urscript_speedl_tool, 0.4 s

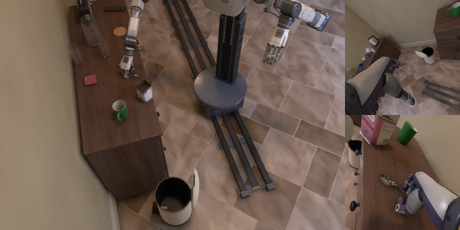R -390 1508 1354, -2 100 -4, -40 -4 -92, 15, tips 17 26 106, 17 68 107, 6 44 74, -10 40 66, -22 39 60. L 411 1115 1102, 0 100 0, 53 0 85, 96, tips 15 12 123, 21 -106 124, 4 -106 125, -13 -107 122, -28 -104 102. Base. Camera 2323, -6 83 56, 100 7 0

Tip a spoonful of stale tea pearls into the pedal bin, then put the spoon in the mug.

speedl(in_tool([-0.002, -0.008, -0.010, 0.00, 0.00, 0.00]), a=5) # right
rq_move(212) # right
set_thumb([0.000, 0.000, 0.000]) # right
set_index([0.000, 0.000, 0.000]) # right
set_middle([0.000, 0.000, 0.000]) # right
set_ring([0.000, 0.000, 0.000]) # right
set_little([0.000, 0.000, 0.000]) # right
speedl(in_tool([0.000, 0.000, 0.000, 0.00, 0.00, 0.00]), a=5) # left
rq_move(0) # left
set_thumb([0.000, 0.000, 0.000]) # left
set_index([0.000, 0.000, 0.000]) # left
set_middle([0.000, 0.000, 0.000]) # left
set_ring([0.000, 0.000, 0.000]) # left
set_little([0.000, 0.000, 0.000]) # left
set_base([0.000, 0.000, 0.000])
